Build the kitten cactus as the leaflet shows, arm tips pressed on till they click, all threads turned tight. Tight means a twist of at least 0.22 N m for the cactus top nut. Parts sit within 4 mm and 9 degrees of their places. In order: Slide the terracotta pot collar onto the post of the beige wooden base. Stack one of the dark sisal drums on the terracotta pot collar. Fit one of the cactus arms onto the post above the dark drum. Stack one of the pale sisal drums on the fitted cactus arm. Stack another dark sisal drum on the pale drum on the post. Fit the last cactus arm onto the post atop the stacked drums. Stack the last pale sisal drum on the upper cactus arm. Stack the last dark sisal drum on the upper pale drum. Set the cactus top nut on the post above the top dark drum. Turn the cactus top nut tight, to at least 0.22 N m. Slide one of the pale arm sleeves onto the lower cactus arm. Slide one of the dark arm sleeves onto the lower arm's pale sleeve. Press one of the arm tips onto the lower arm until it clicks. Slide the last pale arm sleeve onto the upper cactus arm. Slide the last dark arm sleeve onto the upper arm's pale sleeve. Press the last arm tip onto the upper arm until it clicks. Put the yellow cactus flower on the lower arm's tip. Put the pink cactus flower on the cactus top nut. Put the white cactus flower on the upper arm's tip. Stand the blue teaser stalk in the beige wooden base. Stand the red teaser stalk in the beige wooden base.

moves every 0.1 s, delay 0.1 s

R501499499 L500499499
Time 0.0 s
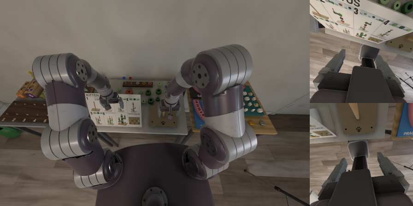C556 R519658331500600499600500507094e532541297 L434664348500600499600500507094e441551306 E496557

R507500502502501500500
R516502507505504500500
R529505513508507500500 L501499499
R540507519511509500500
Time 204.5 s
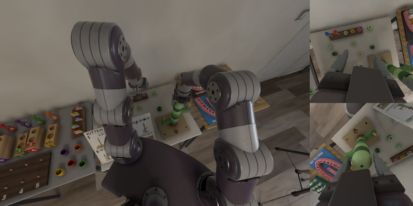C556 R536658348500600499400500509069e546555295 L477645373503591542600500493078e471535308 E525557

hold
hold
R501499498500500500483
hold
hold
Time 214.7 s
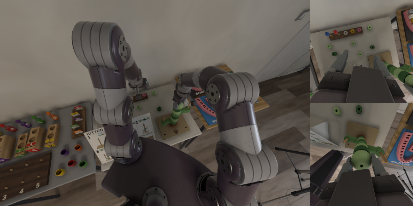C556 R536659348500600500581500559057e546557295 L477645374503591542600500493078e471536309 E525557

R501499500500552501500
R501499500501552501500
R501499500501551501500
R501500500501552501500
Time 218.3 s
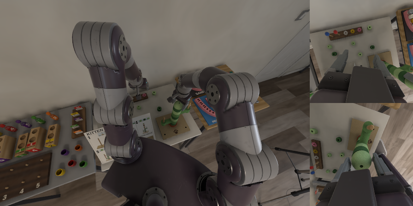C556 R536659348500600501577500436069e546557295 L477646373503591542600500493078e471536309 E525557

R500499499500448499500
R500499498500448499500
R500499498500449500500
R501499498500449500500
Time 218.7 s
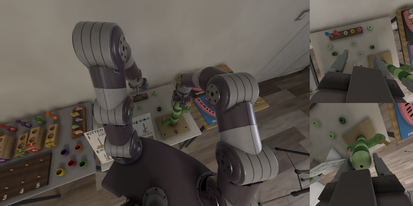C556 R536659348500600500600500509069e546557295 L477646373503591542600500493078e471536309 E525557

R501499499500448499500
R501500499500449499500
R500500499500448500500
R500499498500448500500
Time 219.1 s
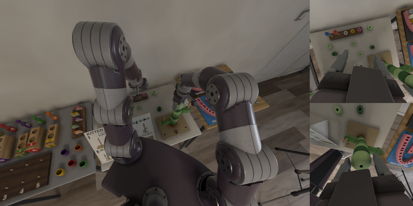C556 R536659348500600499565501576069e546557295 L477646373503591542600500493078e471536309 E525557

R501499498501448500500
R501499498501448500500
R501499499501449499500
R500499499500448499500
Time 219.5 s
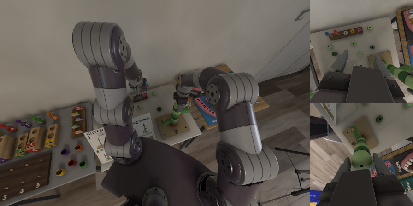C556 R536659348499600499492500600069e546557295 L477646373503591542600500493078e471536309 E525557

R500499499500448499500
R501499499500449500500
R501499499500448500500
R500499498501448500500
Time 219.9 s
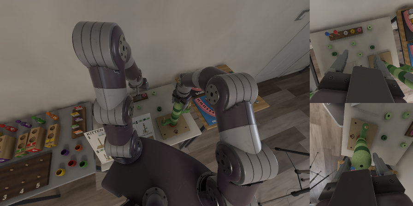C556 R536659348500600499424501565069e546557295 L477646373503591542600500493078e471536309 E525557

R500499498501449500500
R501499499500460500500
R501499499500480500500
hold
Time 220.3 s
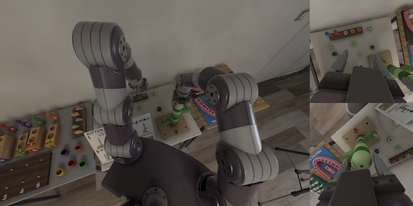C556 R536659348500600499400500505069e546557295 L477646373503591542600500493078e471536309 E525557

hold
R500499499500501500484
hold
hold
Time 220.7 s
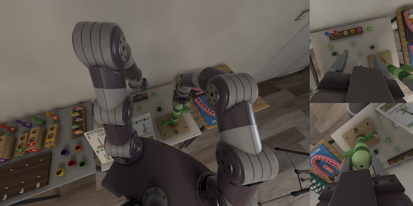C556 R536659348500600499400500505055e546557295 L477646373503591542600500493078e471536309 E525557

hold
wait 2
R501499499500522500500
R501499499500543500500
R501499499500551500500
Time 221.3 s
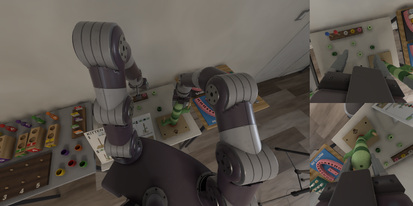C556 R536659348500600499404501527055e546557295 L477646374503591542600500493078e472536309 E525557

R501499499500552500500
R501499499500552501500
R501499499501551501500
R501499499501552500500
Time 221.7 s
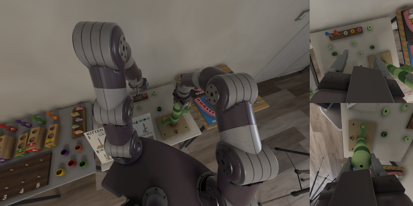C556 R536659348500600499449501586055e546557295 L477646374503591542600500493078e472536309 E525557

R501499499500553500500
R501499499500552501500
R501499499500551501500
R501499499500552501500
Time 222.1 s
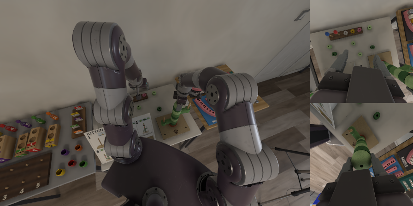C556 R536659348500600499525501597055e546557295 L477646374503591542600500493078e472536310 E525557

R501499499500552500500
R501499499500551500500
R501499499500552501500
R501499499500552501500
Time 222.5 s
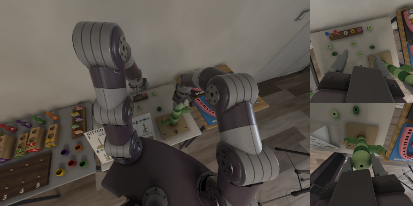C556 R536659348500600500586500551055e546557295 L477646374503591542600500493078e472536310 E525557

R501499499500552501500
R501499499500552501500
R501499499500552501500
R501499500500551501500
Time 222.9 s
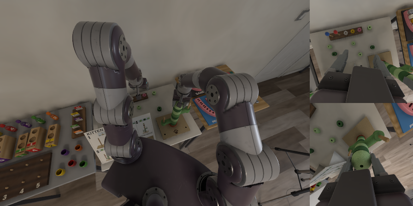C556 R536659348500600500597500476055e546557295 L477646374503591542600500493078e472536309 E525557

R501499500500552501500
R501499499501552501500
R501499499501551501500e500497501
R501499499501551501500
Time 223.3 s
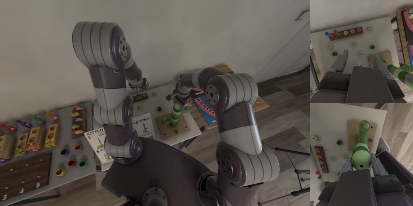C556 R536659348501600500551500414055e546557295 L477646374503591542600500493078e472536309 E525557

R501499499501552501500
R501499499501552501500
R501499499501552501500
R501499499501552501500
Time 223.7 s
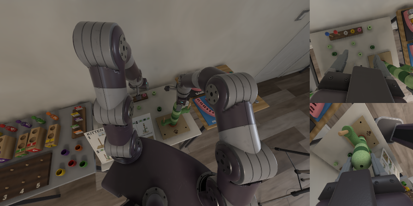C556 R536660348501600500476500403055e546557295 L477646373503591542600500493078e472536310 E525557

R501499499500551501500
R501499499500552501500
R501499499500548500500
R501499499500529500500
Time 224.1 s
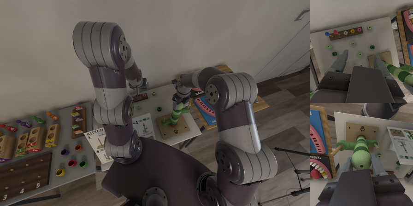C556 R536660348500600500415500448055e546557295 L477646373503591542600500493078e472536310 E525557

R501499499501510500500
hold
hold
R501499499500500500514
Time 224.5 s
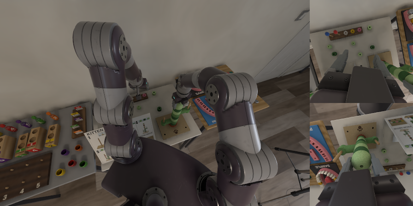C556 R536660348500600500407500463055e546557295 L477646374503591542600500493078e472536310 E525557

hold
R501500498500499500500
hold
R500499498500496500500
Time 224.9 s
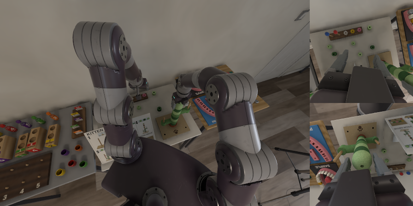C556 R536660348500600500407500463069e545557295 L477646373503591542600500493078e471536309 E525557

R500499498500478500500
R500499499500459500500
R501499499500450500500
R501499499501448500500
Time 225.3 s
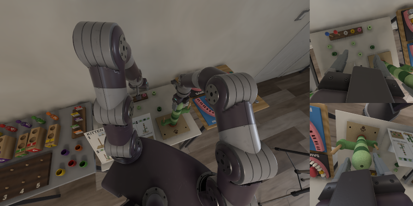C556 R536660348500600500430500429069e545557295 L477646373503591542600500493078e471536310 E525557

R501499498501448499500
R500499498500448499500
R500499499500449500500
R501499499500448500500
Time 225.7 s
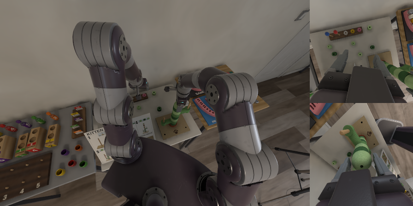C556 R536660348500600500501500400069e545557295 L477646373503591542600500493078e471536310 E525557

R501499498500449500500
R500499498500448499500
R500499499500448499500
R500499499500449500500
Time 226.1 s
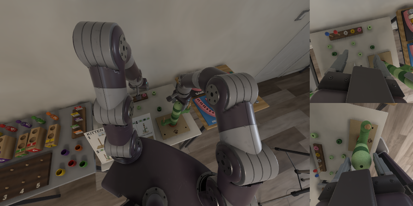C556 R536660348500600500571500430069e545557295 L477646373503591542600500493078e471536310 E525557

R501499499500449500500
R501499499500448500500
R501499499500448500500
R500499498501448499500
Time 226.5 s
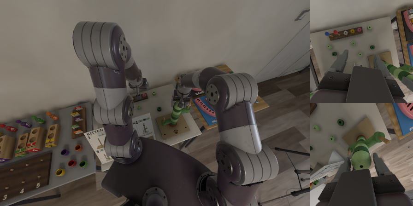C556 R536660348499600500600501500069e546557295 L477646373503591542600500493078e471536310 E525557

R500499498501449499500
R500499498500448500500
R501499499500448500500
R501499499500448499500
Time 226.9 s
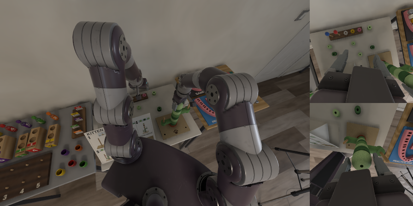C556 R536660348499600500571501571069e546557295 L477646373503591542600500493078e472536310 E525557

R501499499500449499500
R500499499500448500500
R500499499501448500500
R501500498501448500500
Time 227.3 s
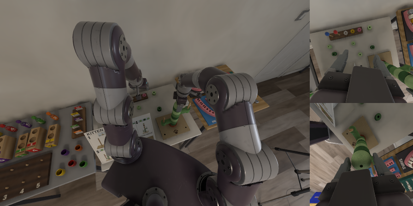C556 R536660348500600499500501600069e546558295 L477646373503591542600500493078e471536310 E525557

R501499498500449499500
R501499499500449499500
R500499499500448500500
R500499498500447500500
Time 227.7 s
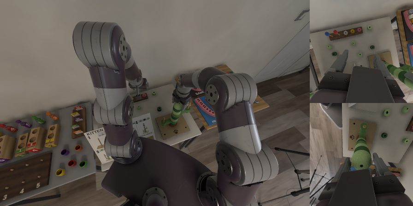C556 R536660348500600499430501571069e545558295 L477646373503591542600500493078e471536310 E525557

R501499498501449500500
R501499499501452500500
R501499499500469500500
hold
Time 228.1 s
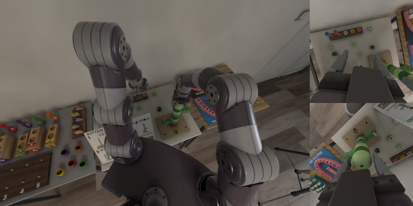C556 R536660348500600500400500508069e546557295 L477646373503591542600500493078e471536310 E525557

hold
hold
R500499498500500500484
hold
hold
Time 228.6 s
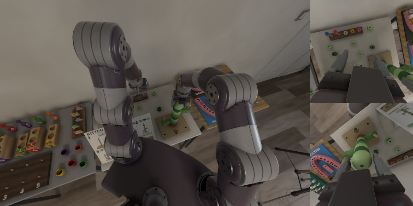C556 R536660348500600499400500504058e545558295 L477646373503591542600500493078e471536310 E525557

hold
hold
R501499499501500500495
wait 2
R501500499500523500500
R501500499500545500500
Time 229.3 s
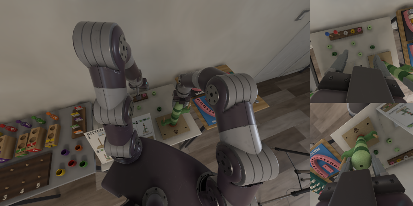C556 R536660348500600499400500508057e546558295 L477646373503591542600500493078e472536310 E525557

R501500499500552500500
R501500499500553501500
R501500499500553501500
R501500499500554501500
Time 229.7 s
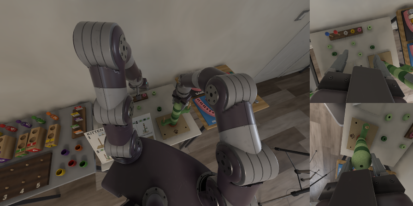C556 R536660348501600499435501576057e546558295 L477646374503591542600500493078e472536310 E525557

R501500499501553501500
R501500499501554501500
R501500499501553501500
R501500499501553501500
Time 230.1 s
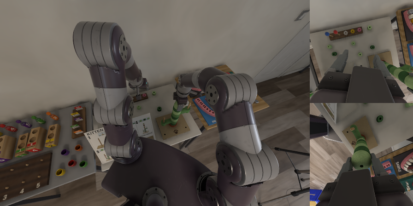C556 R536660348500600499510501599057e546558295 L477646374503591542600500493078e472536310 E525557

R501500499501554501500
R501500499501551501500
R501500499501540500500
R501500499500528500500
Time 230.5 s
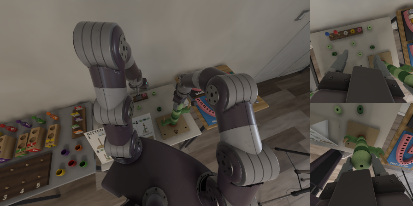C556 R536660348500600500577501564057e546558295 L477646374503591542600500493078e472536310 E525557

R501499499500523500500
R501499499500521500500
R501499499500521500500
R501500499500522500500
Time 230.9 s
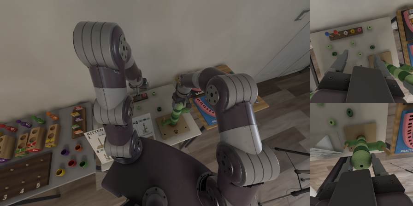C556 R536660348500600500594500534057e546558295 L477646374503591542600500493078e472536310 E525557

R501500499500522500500
R501499499500521500500
R501499499500521501500
R501499499501521501500
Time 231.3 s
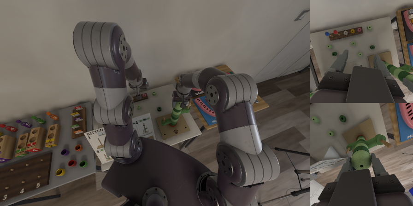C556 R536660348500600500600500502057e546558295 L477646374503591542600500493078e472536310 E525557

R501499499501522501500
R501500499500522501500
R501500499500522501500
R501499499500522501500
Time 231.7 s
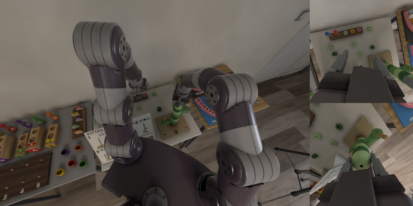C556 R536660348500600500595500469057e546558295 L477646374503591542600500493078e472536310 E525557

R501499499500521501500
R501499499500521501500
R501499499501522501500
R501500499501522501500
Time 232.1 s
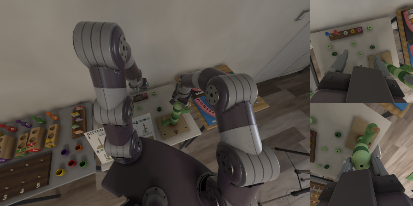C556 R536660348500600500581500441057e546558295 L477646374503591542600500493078e472536310 E525557

R501500499501522501500
R501499499501521501500
R501499499501516501500
R501499499501511501500
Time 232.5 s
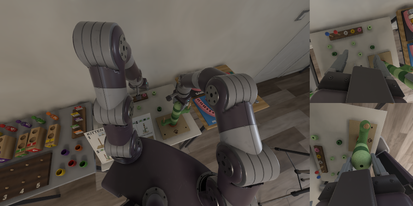C556 R536660348501600500559499419057e546558295 L477646373503591542600500493078e472536310 E525557

R501499498500500500500
R501499498500496500500
hold
hold
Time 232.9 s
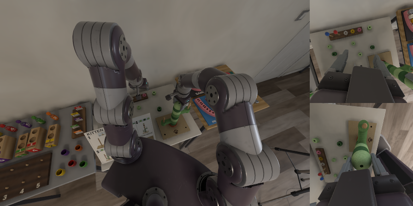C556 R536660347501600500556499417057e546558295 L477646373503591542600500493078e472536309 E525557

hold
R501499498500502500500
R501499498500505500500
hold
hold
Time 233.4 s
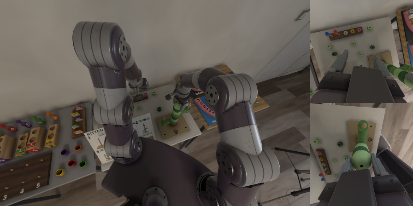C556 R536660347500600500554499416057e546558295 L477646373503591542600500493078e472536309 E525557

R501499498500502500521
hold
hold
R500499499
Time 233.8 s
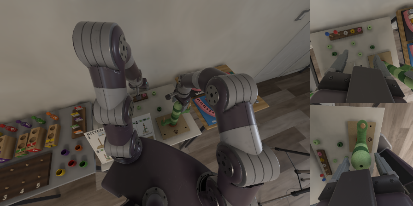C556 R536660347500600500552499415078e545558295 L477646373503591542600500493078e471536309 E525557

hold
hold
hold
R501499499500500500475
hold
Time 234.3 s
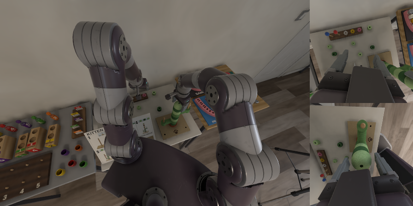C556 R536660347501600500552499415078e545558295 L477646373503591542600500493078e472536310 E525557

hold
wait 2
R500499498501500500495
hold
hold
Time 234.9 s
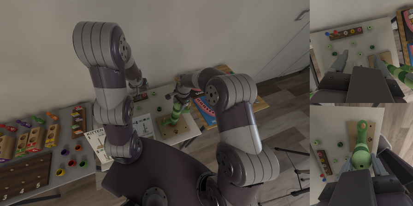C556 R536660348501600500552499415057e545558295 L477646373503591542600500493078e471536309 E525557

hold
R500499498500506500506
R500499498500513501500
R500499498500517501500
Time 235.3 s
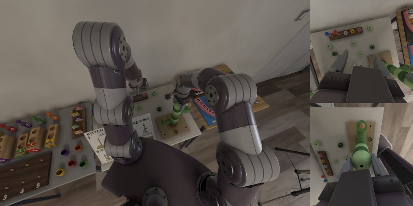C556 R536660347501600500547499412057e545558295 L476646373503591542600500493078e471536309 E525557

R500499499500494500500
hold
hold
hold
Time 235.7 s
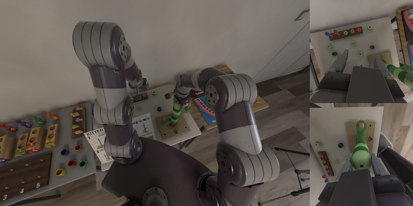C556 R536660348501600500548499413057e545558295 L477646373503591542600500493078e471536310 E525557

hold
R501499498500501500507
R500499498500503500500
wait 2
R501499499500502500500
hold
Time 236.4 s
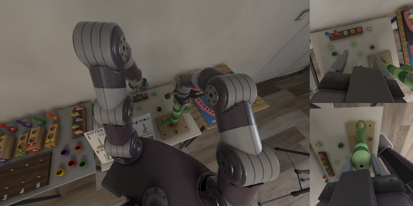C556 R536660347501600500547499412057e545558295 L477646373503591542600500493078e471536309 E525557

hold
hold
R501499499500504500500
R501499499500506500500
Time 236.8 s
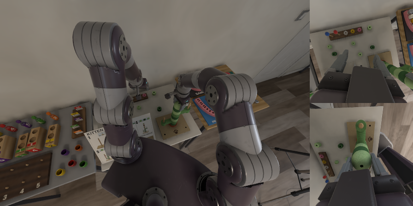C556 R536660348501600499547499412057e545558295 L477646373503591542600500493078e472536310 E525557

hold
R500499498
hold
hold
